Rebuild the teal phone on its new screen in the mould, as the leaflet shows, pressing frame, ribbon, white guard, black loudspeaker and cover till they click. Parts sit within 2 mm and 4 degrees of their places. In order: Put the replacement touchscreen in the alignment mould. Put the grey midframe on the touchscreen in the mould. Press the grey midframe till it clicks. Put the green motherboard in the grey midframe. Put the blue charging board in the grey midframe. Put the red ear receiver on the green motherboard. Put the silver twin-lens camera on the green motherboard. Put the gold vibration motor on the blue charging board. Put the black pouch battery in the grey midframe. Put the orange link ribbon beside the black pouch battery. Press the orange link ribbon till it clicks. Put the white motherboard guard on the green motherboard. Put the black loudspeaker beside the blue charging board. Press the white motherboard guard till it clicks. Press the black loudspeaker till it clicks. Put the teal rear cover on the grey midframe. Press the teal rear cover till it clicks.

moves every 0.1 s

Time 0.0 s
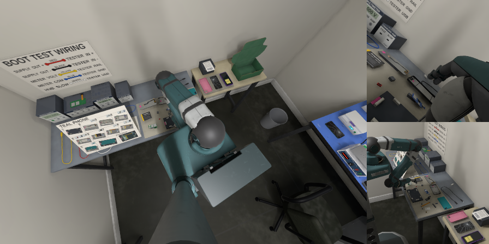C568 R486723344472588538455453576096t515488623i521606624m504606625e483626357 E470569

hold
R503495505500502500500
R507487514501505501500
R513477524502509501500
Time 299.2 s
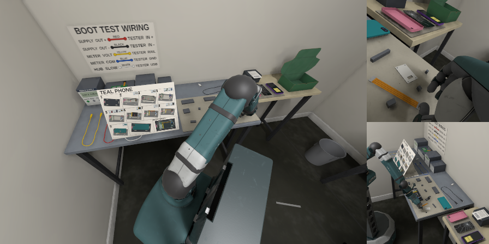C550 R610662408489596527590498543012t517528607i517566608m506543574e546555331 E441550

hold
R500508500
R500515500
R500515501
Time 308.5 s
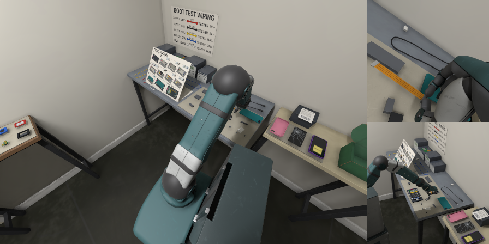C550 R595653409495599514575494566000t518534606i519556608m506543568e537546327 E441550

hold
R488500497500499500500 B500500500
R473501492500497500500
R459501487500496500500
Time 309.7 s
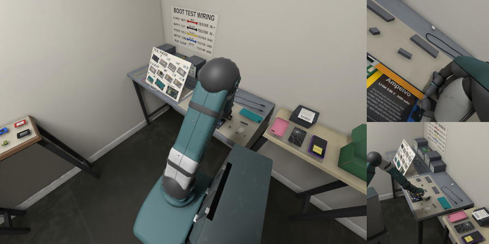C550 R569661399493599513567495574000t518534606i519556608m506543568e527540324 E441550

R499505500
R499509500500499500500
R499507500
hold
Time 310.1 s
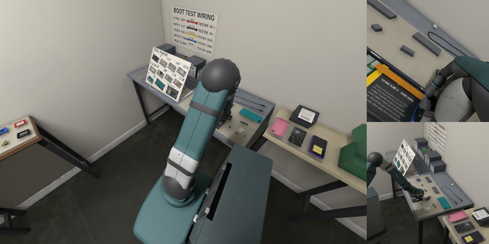C550 R568663399493599513567495574000t518534606i519556608m506543568e528541325 E441550

hold
R500500500500500500500t500501499
Rt500501500i500499500
Rt500499500i500501500
Rt500496500i500503500
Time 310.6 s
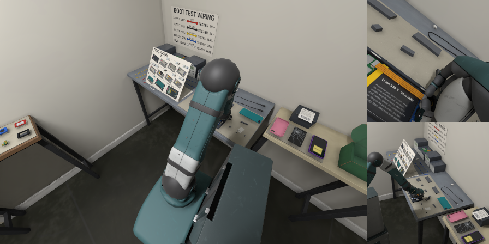C550 R568663399493599513567495574001t518534606i519556608m506544568e528541325 E441550

Rt500496501i500504500
Rt500499500
hold
hold
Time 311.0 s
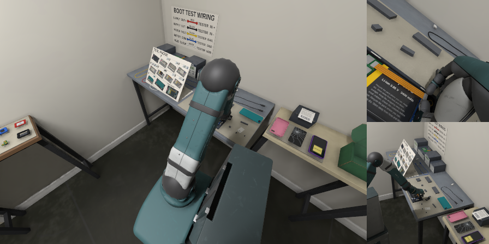C550 R568663399493599513567495574005t518532606i519560608m506544568e528541325 E441550

R500491500t500496500i499506500m500500502
R500482500m500500504
R500477500t499496500m500500505
R500479500
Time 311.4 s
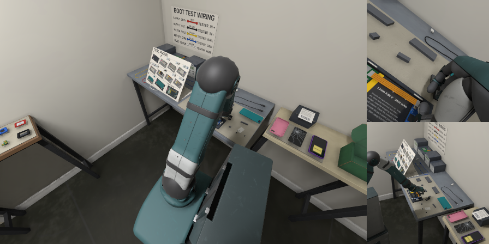C550 R568656399494599513567494574012t518528606i518565608m506543572e526539321 E441550

R500487500m500500502
R500495500m500500501
hold
hold
Ri500501500
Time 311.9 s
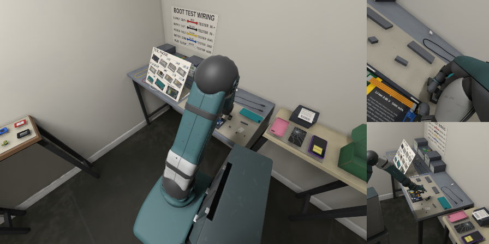C550 R568654399494599513567495574012t517527606i518566608m506543574e524537319 E441550

Rt513507503i499508503m499500506
Rt535523500i500536509m498510531
Rt546541489i504561500m497552551
Rt536554475i507560490m498596530
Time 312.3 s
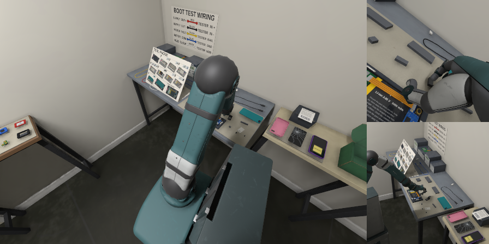C550 R568654399493599513567495574022t559555604i518614615m504570620e524537319 E441550

Rt509555467i508541481m500595499
Rt490540474i506518486
Rt488521486i503504496m501519487
Rt493504499i498489510m500500499
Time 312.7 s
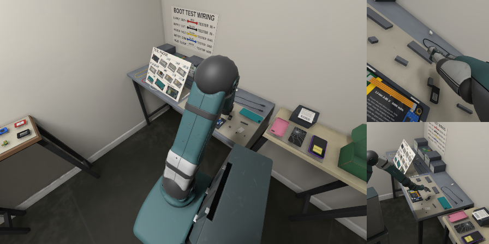C550 R568654399493599513567495574027t559603574i526640600m504648608e524537319 E441550

Rt498486509i492460526m499463517
Rt491471514i491428526m500414505
Rt479459509i495421513m502406470
Rt468455499i499448501m503437450
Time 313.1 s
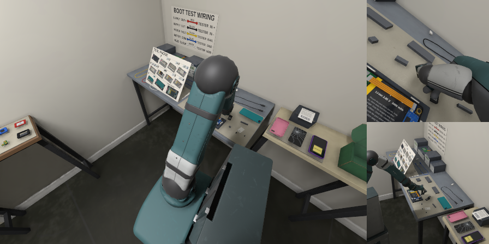C550 R568654399493599513567495574000t542570588i516563628m505553601e524537319 E441550

Rt476468494i501476496
Rt485484495i500495499
Rt494496495m500499496
R499500501501499499500t496497498i501497499
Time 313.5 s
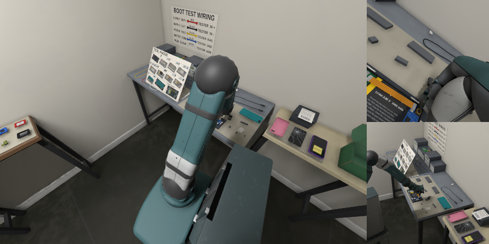C550 R568654399494599513567494574000t523547581i517552626m506543575e524537319 E441550

R493502506504496495500
R485504511509493491500
R478507515513490487500i500499500
R476509515514489485500
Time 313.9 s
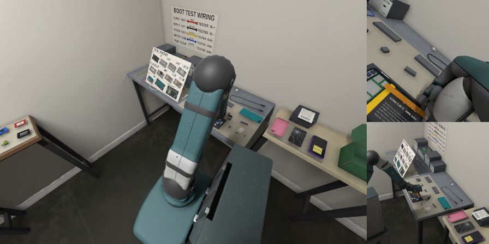C550 R562656404506596527555474579000t521544581i517549625m506543575e524538322 E441550

R483512510510493490500
R492513504
R498509501
R499503501
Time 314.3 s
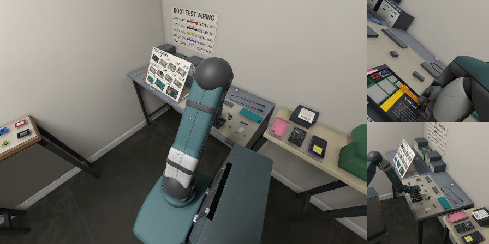C550 R559659406510594534550466580000t521544581i517548625m506543575e525542328 E441550

R499502501500500500500
hold
R500501500
hold
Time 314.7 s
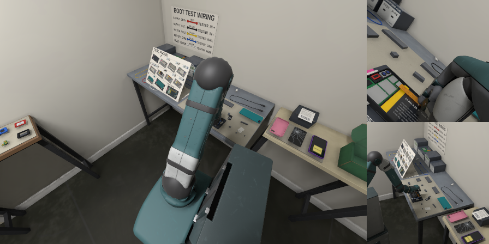C550 R559659406510594534550466579000t521544581i517548625m506543575e525542328 E441550

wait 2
R500505500
R500509500
R500511500i499500500
R500513500
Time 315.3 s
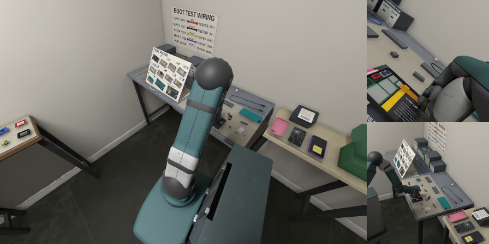C550 R559660407511593535550465579000t521544581i517548624m506543575e525543330 E441550

R500512500
R500510500
R500505500i499501500
R500501500
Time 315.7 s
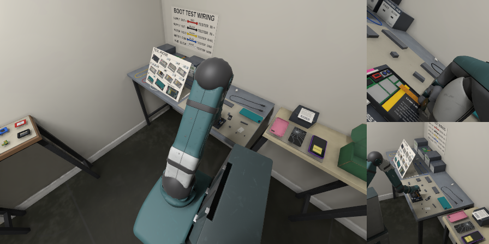C550 R559660406510593535550465579000t521544581i517548625m506543575e525542329 E441550

R500500500
hold
Ri499502501
Ri499503501
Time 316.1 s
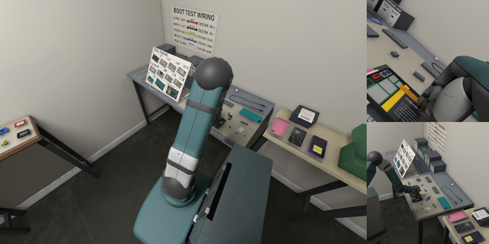C550 R559660406510594534550466580000t521544581i517547624m506543575e525542328 E441550

Ri499502501
hold
hold
Ri500499500
hold
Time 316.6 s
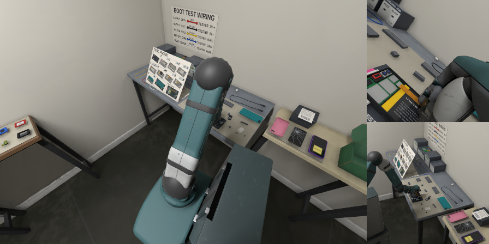C550 R559660406510594534550466580000t521544581i517549625m506543575e525542328 E441550

R500499500
R500490500
R500481500i500501500
R500477500i500501500
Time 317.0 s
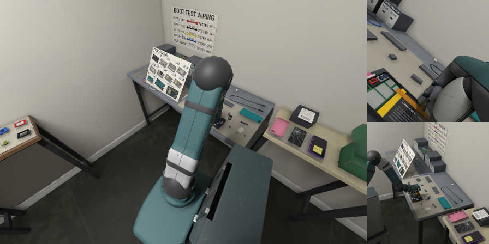C550 R559656406510594534550466580000t521544581i517547624m506543575e523540325 E441550

R500480500
R500489501
Ri500502501
R500500500
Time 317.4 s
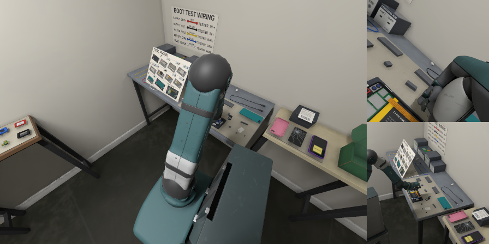C550 R559650406510594534550466580000t521544581i518546624m506543575e521537321 E441550

hold
R502500500
R511501500500502500500
R523503499500504500500
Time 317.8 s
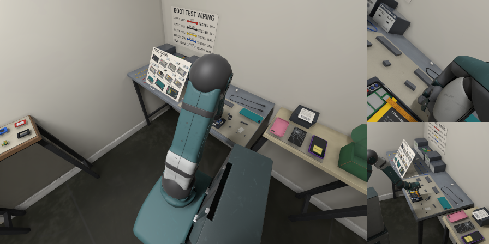C550 R561650406510594533551466579000t521544581i518548625m506543575e522538321 E441550

R537504498500507500500
R546505496500509500500
R548506493500509500500
R544508492500508499500
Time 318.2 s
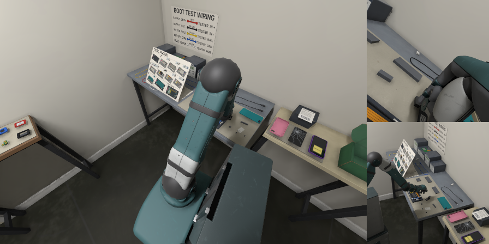C550 R578653405514594532560467573000t521544581i518548625m506543575e529541324 E441550

R528511494500505499500
R511513497
R502509498
hold
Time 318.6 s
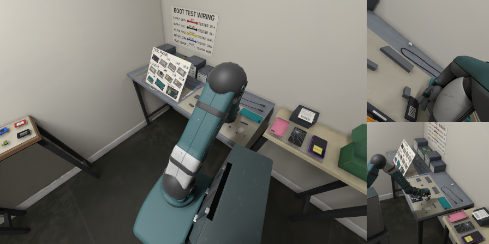C550 R585657404516594531563466570000t521544581i518548625m506543575e533544326 E441550

hold
hold
R501508500
R502515501
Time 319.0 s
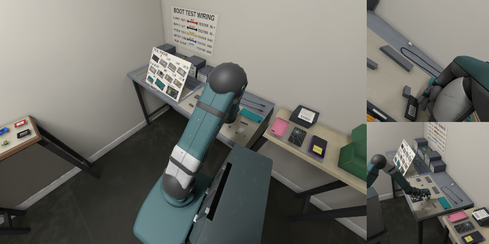C550 R586658404516594531563466570000t521544581i518548625m506543575e534545327 E441550

R502515501
R501510500
R501506498
R503504497500501500500
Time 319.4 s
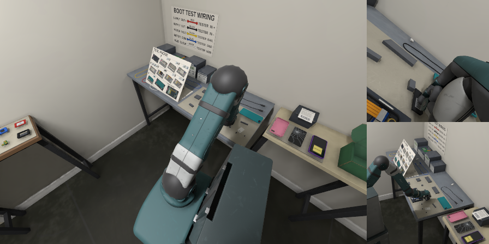C550 R586663404516594531563466570000t521544581i518548625m506543575e536548330 E441550

R504505497i499500500
R504505497499501501500
R505505495499501501500
R507504494500502500500
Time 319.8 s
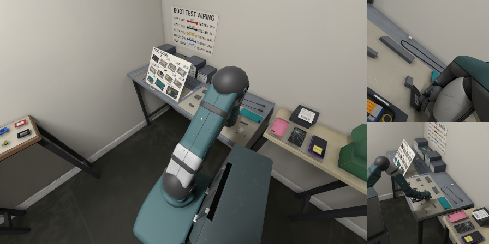C550 R588664402516594531564466569000t521544581i517549625m506543575e537548329 E441550

R508503493500502500500i500499500
R507500494
R506492495500501500500
R505484496500501500500
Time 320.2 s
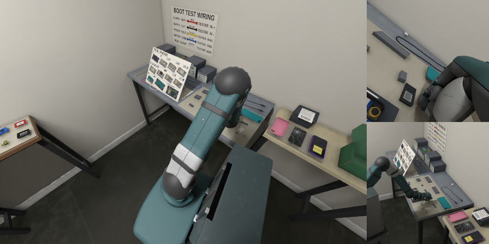C550 R591663400517594531566466567000t521544581i517548624m506543575e538548328 E441550

R505479496500501500500
R506479495500501500500
R504486496500501500500
hold
